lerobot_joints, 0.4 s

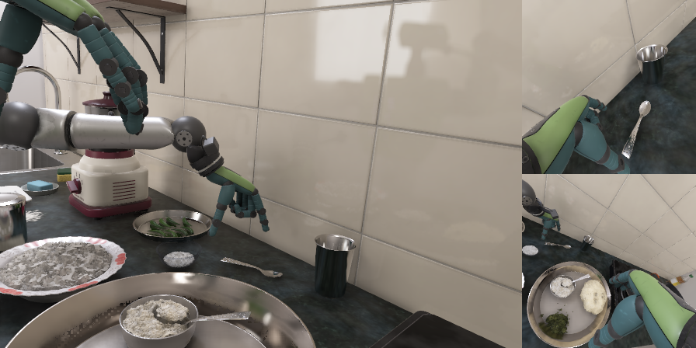R joints 101 51 -68 115 76 -97 59, 506 -199 328, 0 0 -100, 100 0 0, 96, tips 15 -12 123, 21 106 124, 4 106 125, -13 107 122, -28 104 102. L joints 75 14 -64 41 58 -55 30, 801 134 68, 0 -21 -98, -100 -3 1, 72, tips 16 13 123, 15 -106 123, 7 -43 75, -10 -40 67, -21 -39 61. Camera 539 -602 374, 37 90 -23, 93 -36 7
{"right_j1.pos": 101.2, "right_j2.pos": 51.3, "right_j3.pos": -68.5, "right_j4.pos": 114.6, "right_j5.pos": 75.9, "right_j6.pos": -97.2, "right_j7.pos": 59.5, "right_grip.pos": 100, "right_thumb_x.pos": 14.9, "right_thumb_y.pos": -12.0, "right_thumb_z.pos": 123.1, "right_index_x.pos": 21.1, "right_index_y.pos": 105.6, "right_index_z.pos": 124.2, "right_middle_x.pos": 3.9, "right_middle_y.pos": 106.3, "right_middle_z.pos": 125.3, "right_ring_x.pos": -12.6, "right_ring_y.pos": 106.7, "right_ring_z.pos": 121.6, "right_little_x.pos": -28.2, "right_little_y.pos": 104.3, "right_little_z.pos": 102.2, "left_j1.pos": 75.1, "left_j2.pos": 14.4, "left_j3.pos": -64.5, "left_j4.pos": 40.5, "left_j5.pos": 57.7, "left_j6.pos": -54.9, "left_j7.pos": 30.3, "left_grip.pos": 75, "left_thumb_x.pos": 15.6, "left_thumb_y.pos": 12.8, "left_thumb_z.pos": 122.8, "left_index_x.pos": 15.4, "left_index_y.pos": -106.0, "left_index_z.pos": 123.5, "left_middle_x.pos": 6.5, "left_middle_y.pos": -43.2, "left_middle_z.pos": 75.0, "left_ring_x.pos": -10.2, "left_ring_y.pos": -40.0, "left_ring_z.pos": 66.8, "left_little_x.pos": -21.3, "left_little_y.pos": -39.0, "left_little_z.pos": 60.7}

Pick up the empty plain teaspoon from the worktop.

{"right_j1.pos": 101.2, "right_j2.pos": 51.3, "right_j3.pos": -68.5, "right_j4.pos": 114.6, "right_j5.pos": 75.9, "right_j6.pos": -97.2, "right_j7.pos": 59.4, "right_grip.pos": 100, "right_thumb_x.pos": 14.9, "right_thumb_y.pos": -12.0, "right_thumb_z.pos": 123.1, "right_index_x.pos": 21.1, "right_index_y.pos": 105.6, "right_index_z.pos": 124.3, "right_middle_x.pos": 3.9, "right_middle_y.pos": 106.3, "right_middle_z.pos": 125.3, "right_ring_x.pos": -12.6, "right_ring_y.pos": 106.7, "right_ring_z.pos": 121.6, "right_little_x.pos": -28.2, "right_little_y.pos": 104.3, "right_little_z.pos": 102.2, "left_j1.pos": 74.7, "left_j2.pos": 14.6, "left_j3.pos": -65.5, "left_j4.pos": 42.1, "left_j5.pos": 54.6, "left_j6.pos": -55.3, "left_j7.pos": 36.4, "left_grip.pos": 60, "left_thumb_x.pos": 14.8, "left_thumb_y.pos": 2.0, "left_thumb_z.pos": 124.3, "left_index_x.pos": 14.4, "left_index_y.pos": -91.9, "left_index_z.pos": 124.5, "left_middle_x.pos": 6.6, "left_middle_y.pos": -43.2, "left_middle_z.pos": 74.6, "left_ring_x.pos": -10.2, "left_ring_y.pos": -39.9, "left_ring_z.pos": 66.5, "left_little_x.pos": -21.0, "left_little_y.pos": -39.3, "left_little_z.pos": 59.7}
